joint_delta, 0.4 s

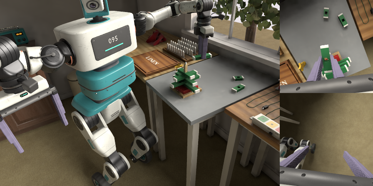R joints 33 107 -12 122 -66 100 -152, 289 -418 252, 0 0 -100, 0 -100 0, 128. L joints 78 93 -65 120 -83 101 81, 323 436 179, 1 1 -100, 80 -60 0, 28. Torso joints 302. Base. Camera 831 -490 653, -63 55 -55, 71 70 -11

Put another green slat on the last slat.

L529422558626578555867472 B500500500
